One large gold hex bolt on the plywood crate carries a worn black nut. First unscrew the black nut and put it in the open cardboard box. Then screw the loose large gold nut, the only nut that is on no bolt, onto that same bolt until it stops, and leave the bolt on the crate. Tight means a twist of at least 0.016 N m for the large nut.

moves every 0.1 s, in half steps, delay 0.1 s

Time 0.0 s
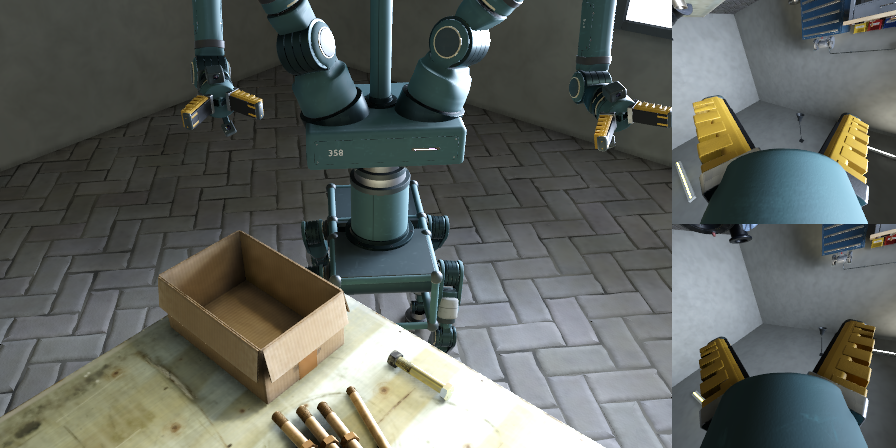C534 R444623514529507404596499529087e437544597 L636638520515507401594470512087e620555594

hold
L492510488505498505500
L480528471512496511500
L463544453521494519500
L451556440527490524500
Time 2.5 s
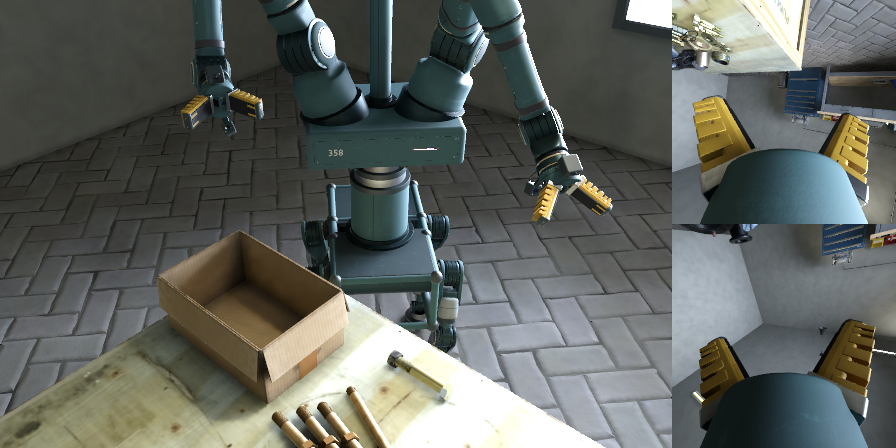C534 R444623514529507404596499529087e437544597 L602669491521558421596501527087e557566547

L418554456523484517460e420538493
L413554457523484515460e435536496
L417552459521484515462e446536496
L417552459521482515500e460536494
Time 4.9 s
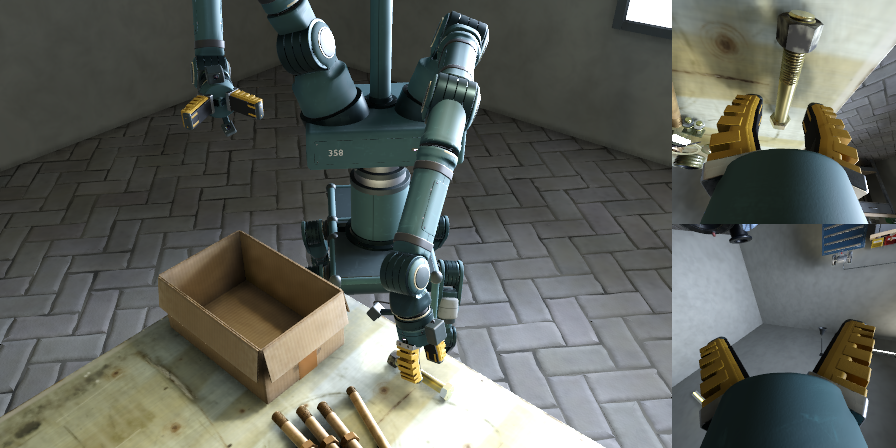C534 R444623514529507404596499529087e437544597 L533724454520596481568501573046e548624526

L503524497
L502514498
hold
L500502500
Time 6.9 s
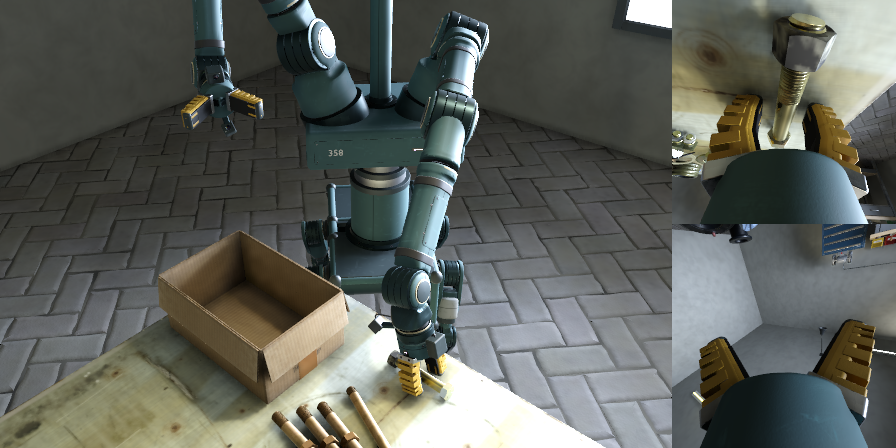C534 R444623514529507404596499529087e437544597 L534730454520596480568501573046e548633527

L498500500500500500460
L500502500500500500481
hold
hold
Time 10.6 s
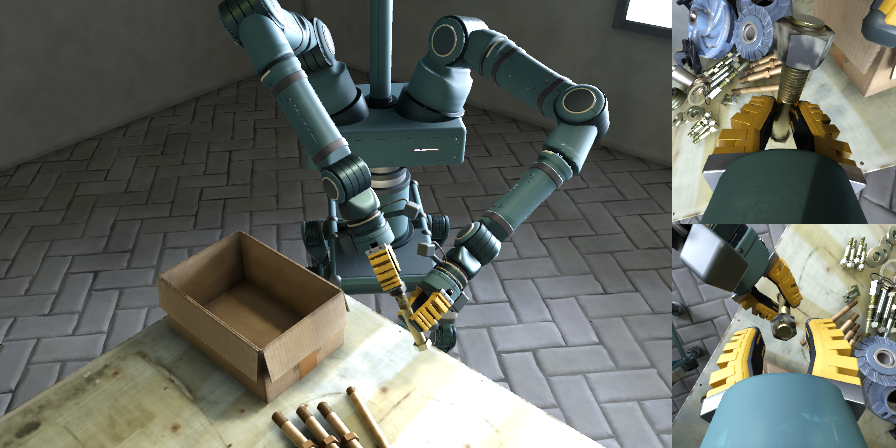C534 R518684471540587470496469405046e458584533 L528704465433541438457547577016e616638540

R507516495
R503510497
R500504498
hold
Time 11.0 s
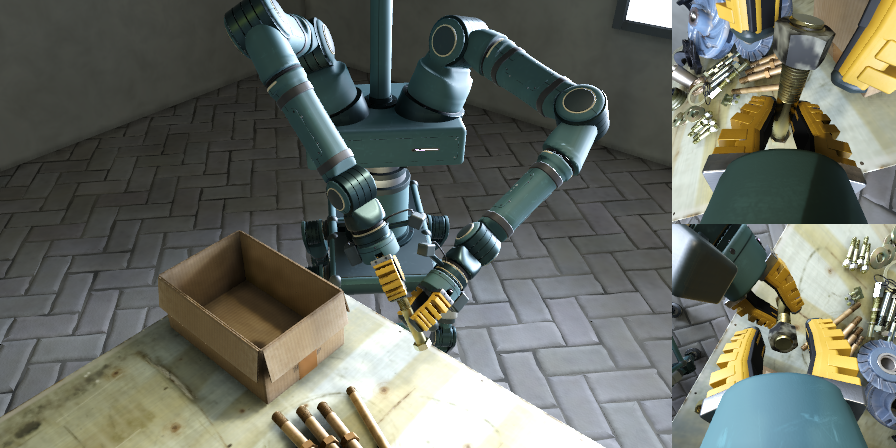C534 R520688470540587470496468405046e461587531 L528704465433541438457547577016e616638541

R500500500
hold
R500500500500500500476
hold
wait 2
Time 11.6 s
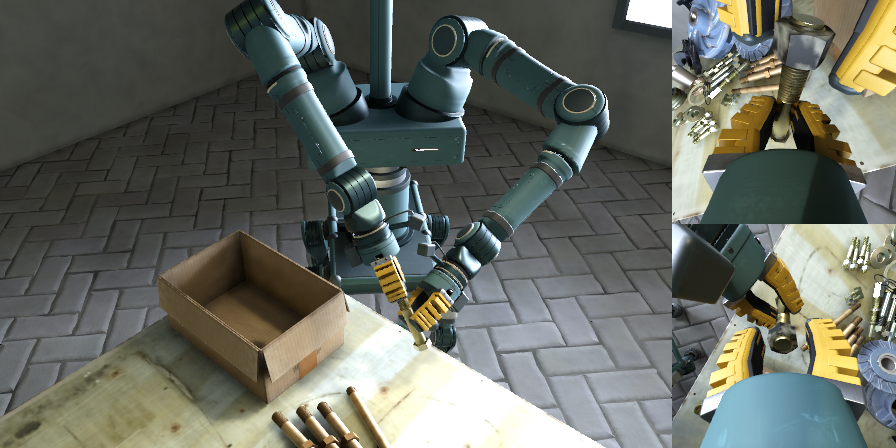C534 R520688469539587470496468405042e461588531 L528704465433541438457547577016e616638541

hold
hold
R500500500495494503495
R500500500481460514500
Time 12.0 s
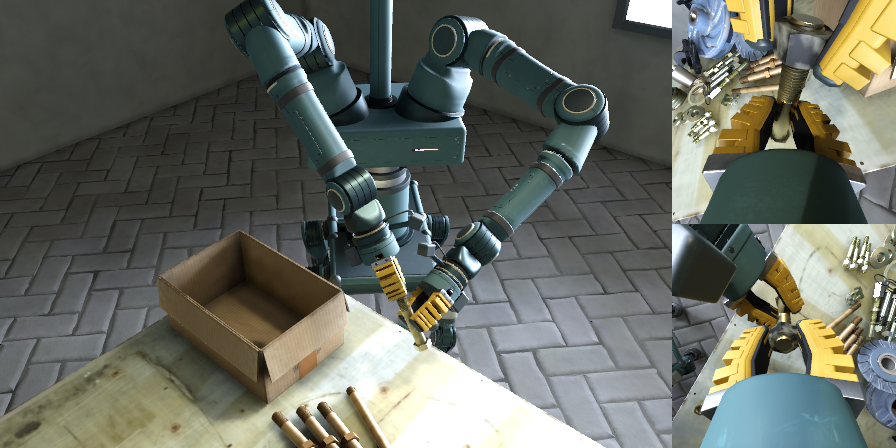C534 R520688469539587470496468405028e461588531 L528704465433541438457547577016e616638541

R500500500465424527500
R500500500458408532500 L500498502
R500500500456404533500
R500498500456404533500
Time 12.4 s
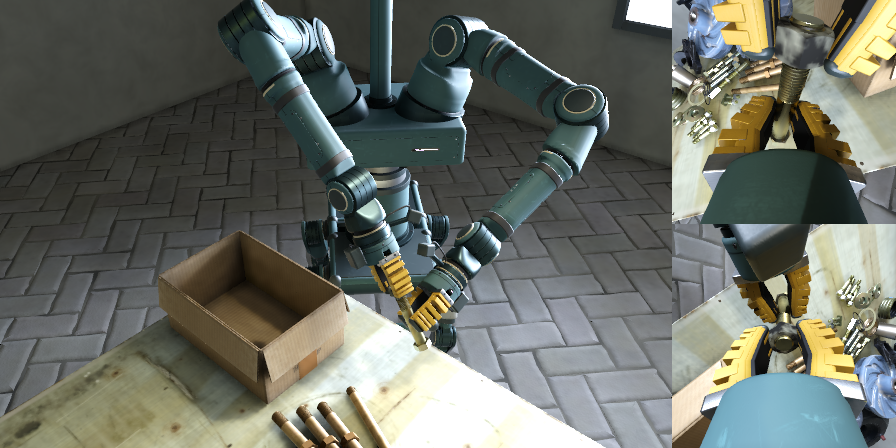C534 R520688470539587470545453424028e457590530 L528704465433541438457546577016e616639541

R500500500456404533500
R500500500456406531500
R500500500456404533500
R500500500456404533500
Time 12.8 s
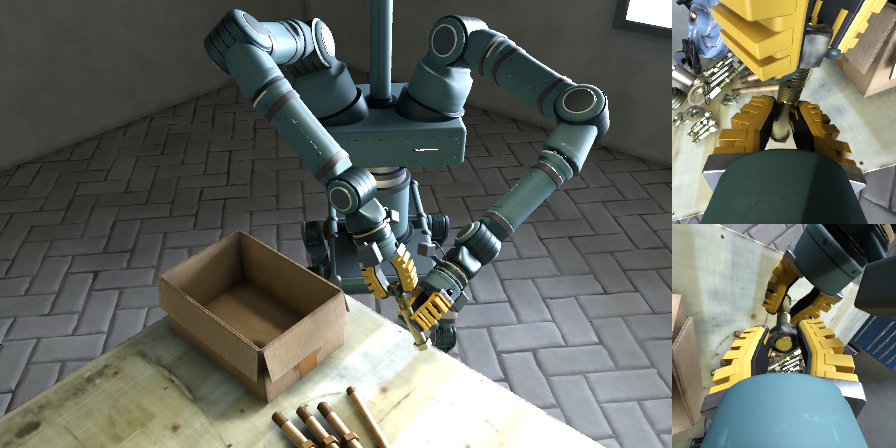C534 R520688470539587469590456492028e450596530 L528704465433541438457547577016e616638541

R500500500456404533500
R500500500456404533500
R500500500456404533500
R500500500456404533500
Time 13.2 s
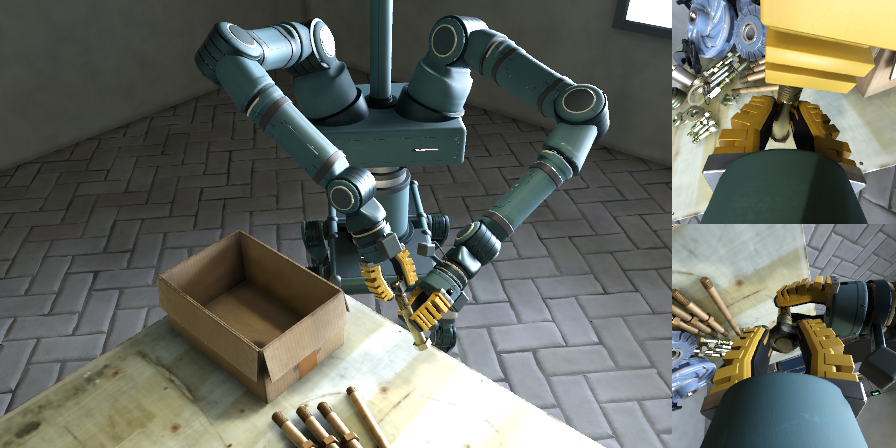C534 R520688470539587469575489565028e445601530 L528704465433541438457546577016e616638540

R500500500456404533500
R500500500456406533500
R500500500456404533500
R500500500456404533500
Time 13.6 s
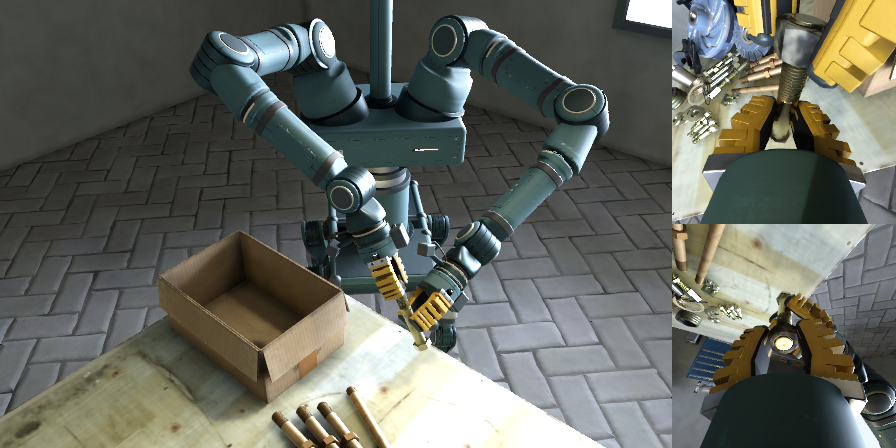C534 R520688470540587469511529595028e442605530 L528704465433541438457546577016e616638541

R500500500456404535500
R500500500456406533500
R500500500458412532518
R500500500473442521500
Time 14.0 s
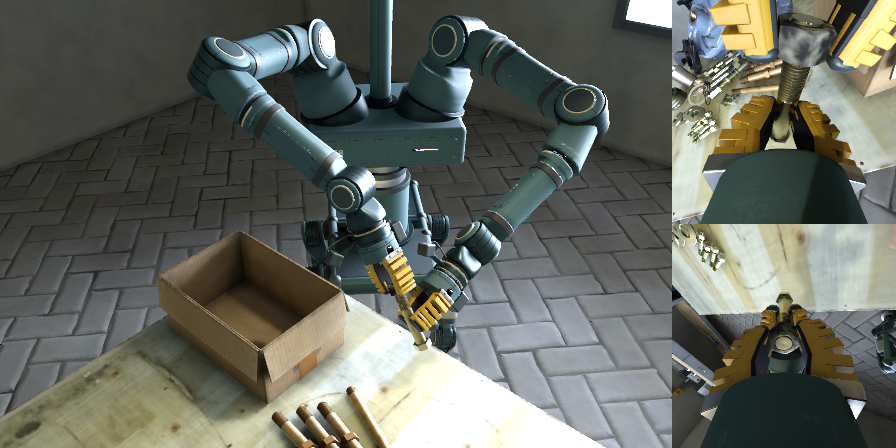C534 R520688470539587469440550563028e441607530 L528704465433541438457547577016e616638541

hold
hold
hold
R500500500
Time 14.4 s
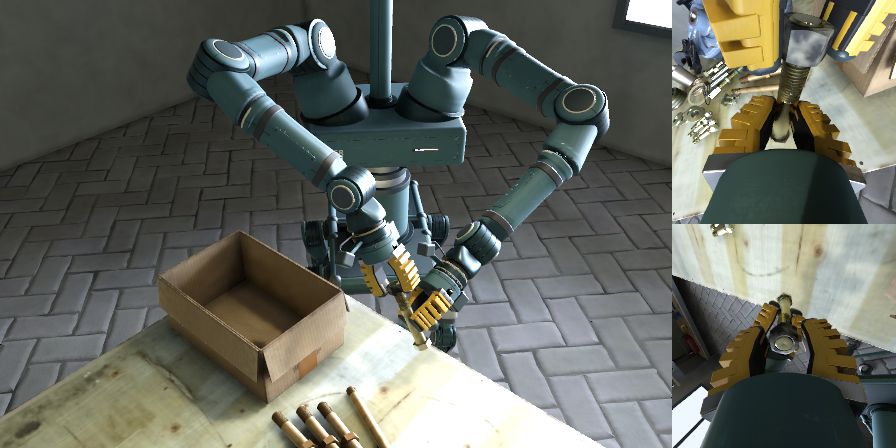C534 R520688470539587469422549539045e440608530 L528704465433541438457547577016e616638540

R500500500503506497500
R500500500517540485500
R500500500535576473500
R500498500544594467500
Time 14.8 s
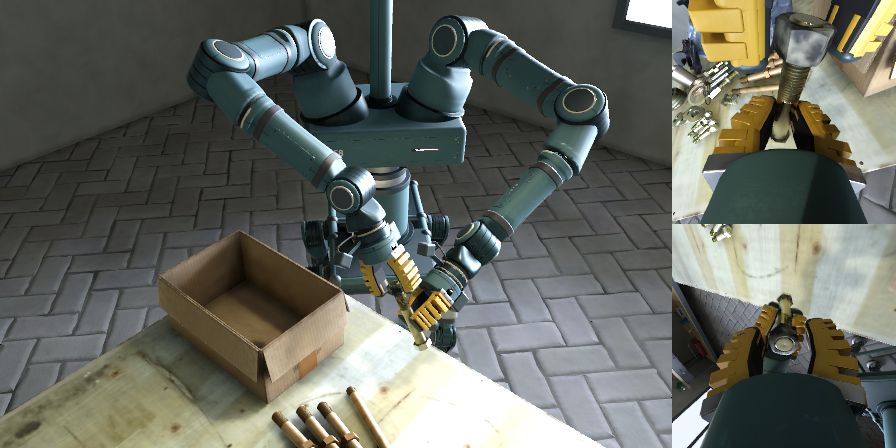C534 R520688470540586469430550551046e440607530 L528704465433541438457547577016e616638541

R500500500546598467500
R500500500544596467500
R500500500542594466500
R500498502544596467500
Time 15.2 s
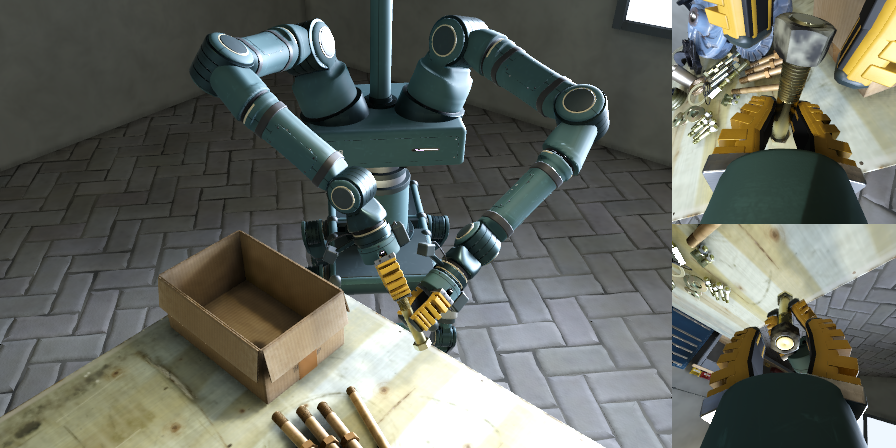C534 R520688470539587469497535594046e443604530 L528704465433541438457547577016e616638541

R500500502544598467500
R500500500544594467500
R500500500544596465500
R500500500544596467500
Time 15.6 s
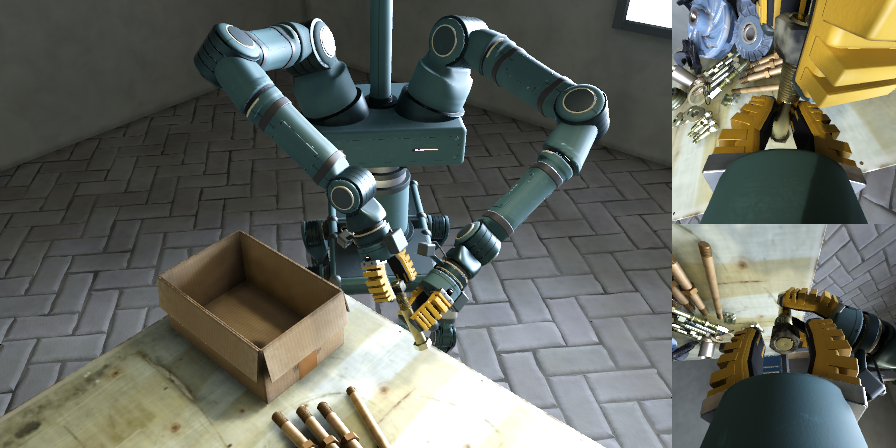C534 R520688470539587469566497575046e445601530 L528704465433541438457547577016e616638541

R502498500544598467500
R500498500544596467500
R498500502544596467500
R500500500544596467500
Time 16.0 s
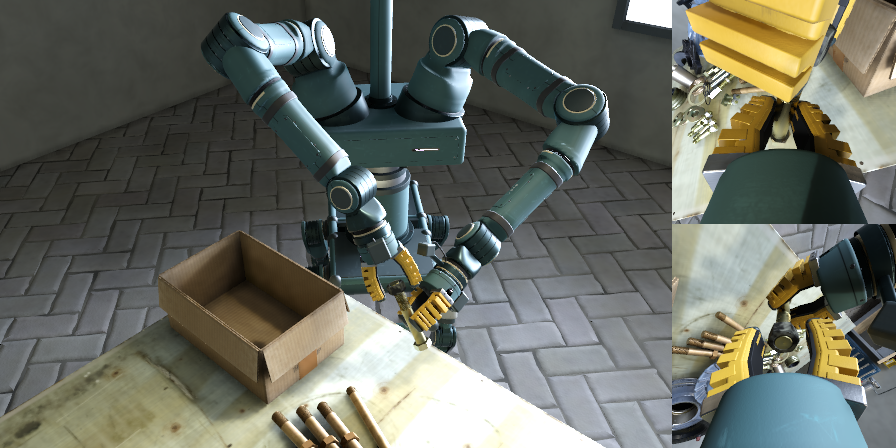C534 R520688470539587469592461507046e450596530 L528704465433541438457547577016e616638541

R502498500544596467500
R500500500544598467500
R500500502544596467500
R500498500544594467500
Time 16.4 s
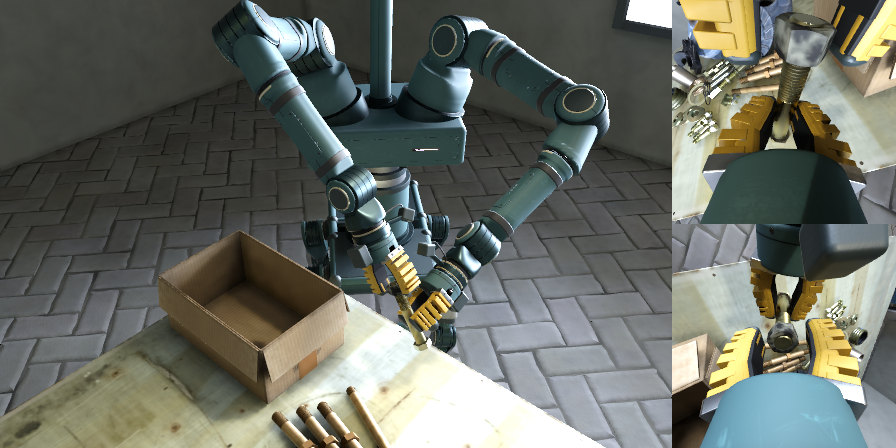C534 R520688470539587469557451434046e456590530 L528704465433541438457547577016e616638541

R500500500542590468500
R500500500525554481500
R500500500508520493500
hold
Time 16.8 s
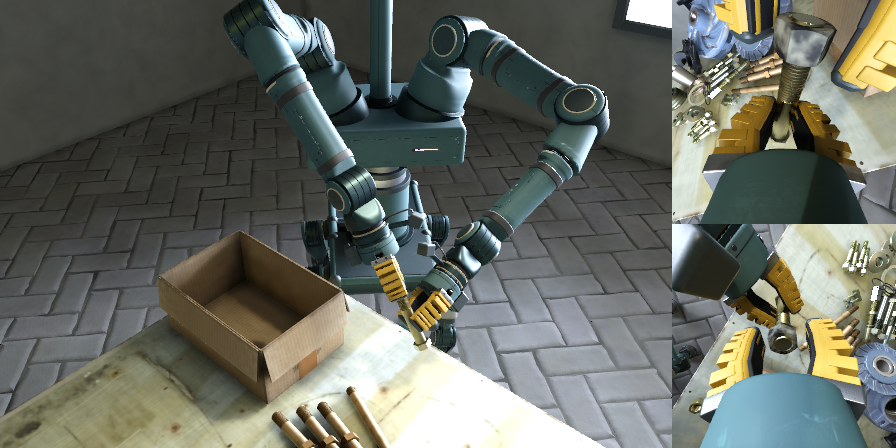C534 R520688470540587469498468405046e460587531 L528704465433541438457547577016e616638541

hold
R500500502500498500476
hold
hold
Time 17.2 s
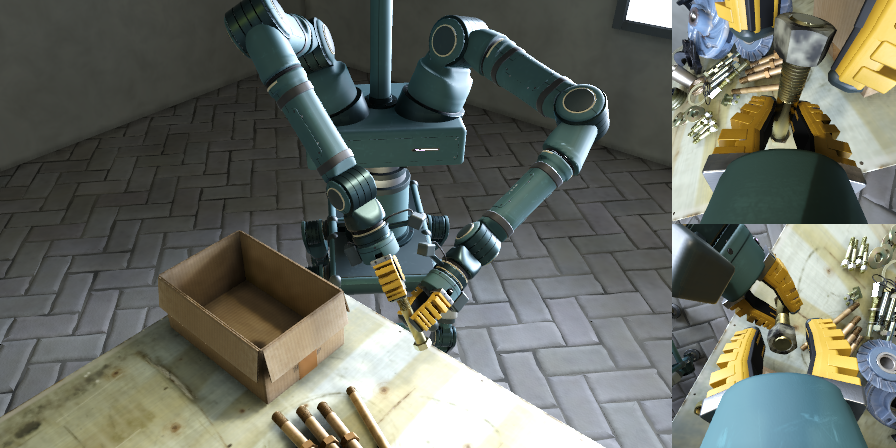C534 R520687470540586469496468405046e460587531 L528704465433541438457547577016e616638541

hold
hold
hold
R500500500497494503495
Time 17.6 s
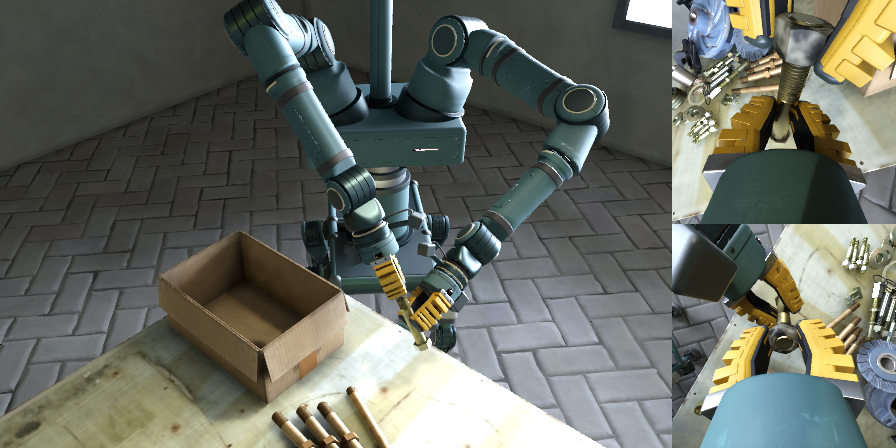C534 R520688470540586469496468405028e460587531 L528704465433541438457547577016e616638541

R500500500483460515500
R500500500465424527500
R500500500458408532500
R500500500456406533500
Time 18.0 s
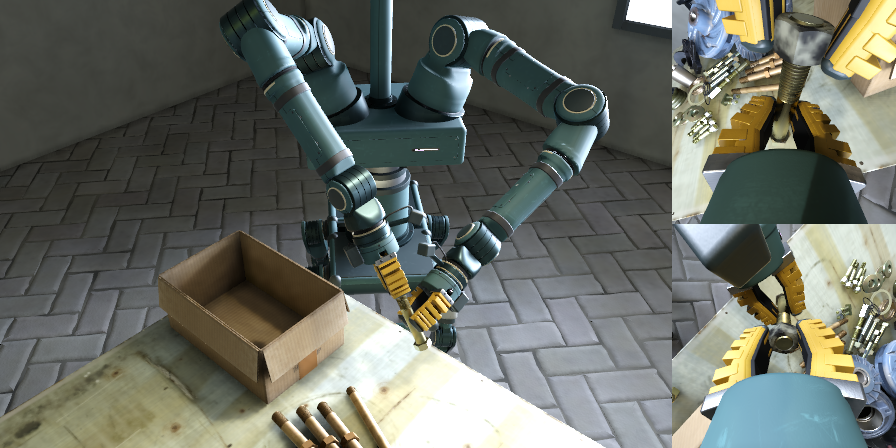C534 R520688470539587470528457414028e458589531 L528704465433541438457546577016e616638541

R500500500456406533500
R500500500456402533500
R500500500456404533500
R500500500456404533500
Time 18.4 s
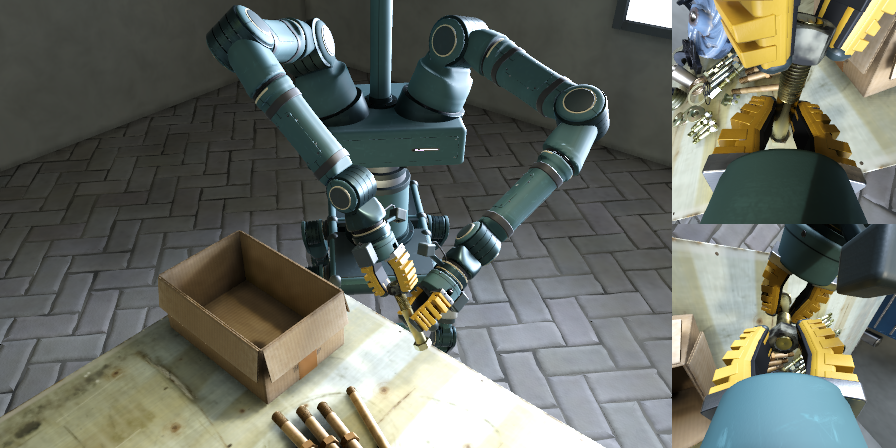C534 R520687470539587470584453473028e451594530 L528704465433541438457546577016e616638541

R502500500456406533500
R500500500456406533500
R500500500456404533500
R500500500456404533500
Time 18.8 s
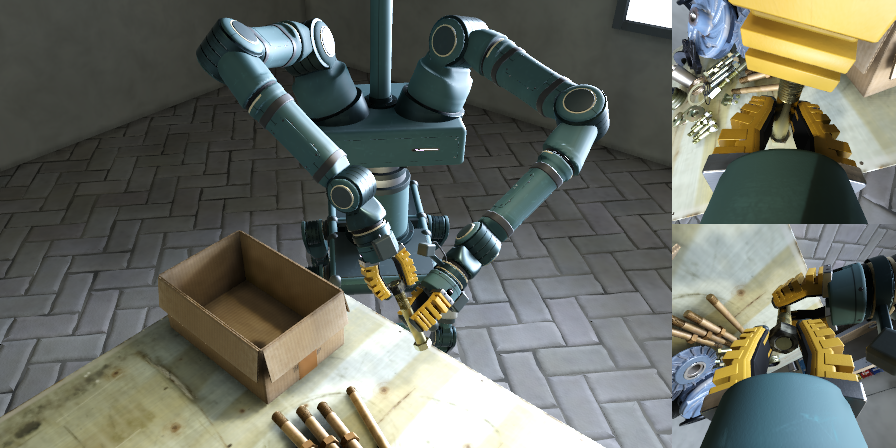C534 R520687470539587469585479549028e446599530 L528704465433541438457546577016e616639541

R500500500458404534500
R500500500456404533500
R500500498456402533500
R500500500456404535500
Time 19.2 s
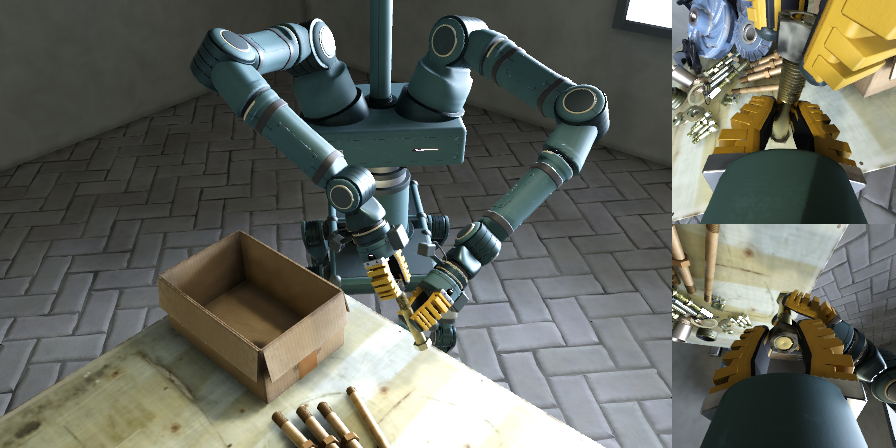C534 R520687470540586469530520593028e443603530 L528704465433541438457546577016e616639541

R500500500456404535500
R502500500456402535500
R500500500456404533500
R500500500459412530518
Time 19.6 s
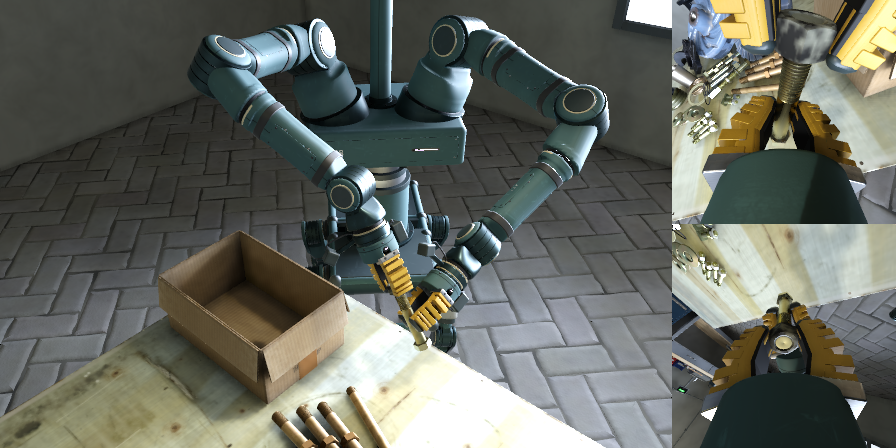C534 R520687470539587469455547576028e441606530 L528704465433541438457547577016e616639541

R500500500473444519500
hold
hold
R502500500500500500500
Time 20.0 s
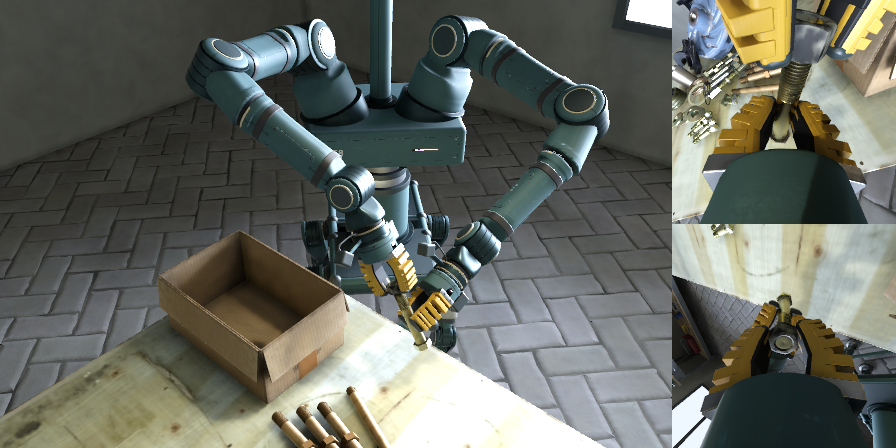C534 R520687470540586469422549539028e440607530 L528704465433541438457547577016e616638541

hold
hold
hold
hold
hold
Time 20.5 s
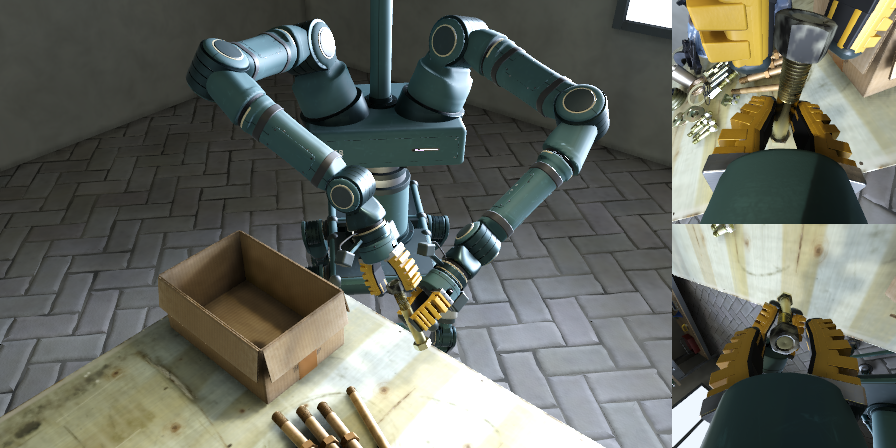C534 R520687470540586469422549539046e440607530 L528704465433541438457547577016e616638541

R500500500502506498500
R500500500519540486500
R500498500535576473500
R498498500542592468500
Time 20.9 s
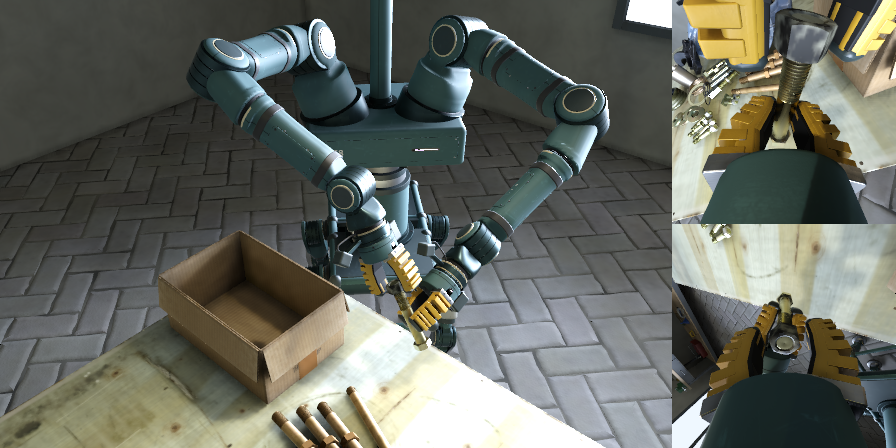C534 R520687470540587469431550552046e440607530 L528704465433541438457547577016e616638541

R500500500544594467500e504490501
R500500500544598465500
R500500500544596467500
R500500500544596467500
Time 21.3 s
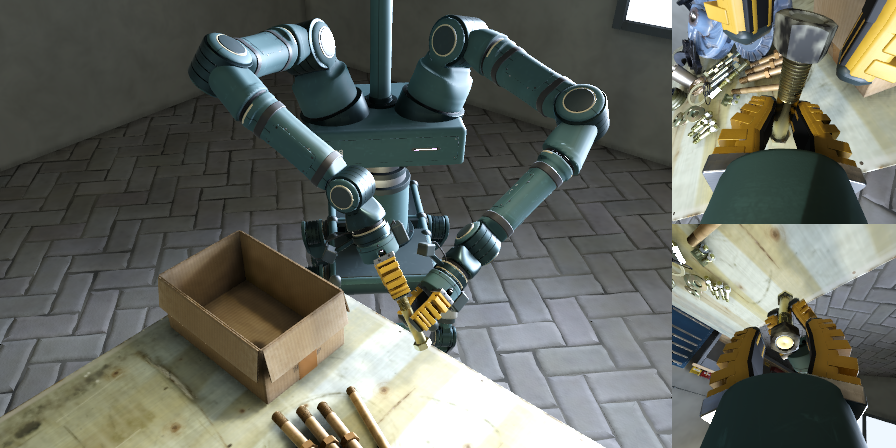C534 R520687470540586469497535594046e442604530 L528704465433541438457547577016e616638541

R500500500544598467500e508488500
R500500502544594467500
R500500502544596467500
R500500500544594467500
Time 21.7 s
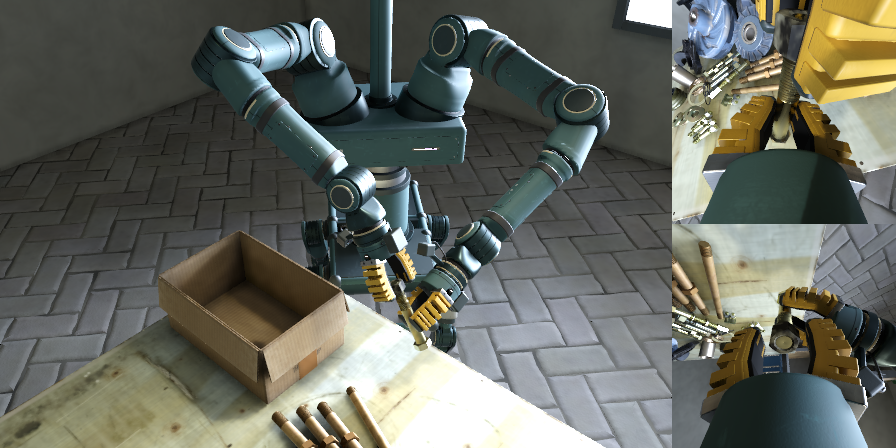C534 R520687470540587469566496575046e444602530 L528704465433541438457547577016e616638541

R500498500544596467500
R500500500544594467500
R500500500544596467500
R500498500544598467500
